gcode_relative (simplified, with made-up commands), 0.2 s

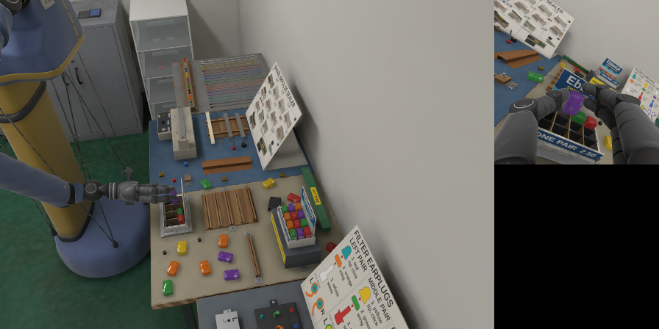R 569 -498 107, 98 12 -17, 19 -85 49, 23, tips 0 -24 177, 15 19 177, -15 24 178. Base. Camera 889 -1562 1188, -2 74 -67, 100 0 -3

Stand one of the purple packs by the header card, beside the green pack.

G91 G1 X6.0 Y1.0 Z-7.1 A-0.6 B0.0 C-0.5 S8.0
M100 (middle) 0.0 -1.1 -0.1
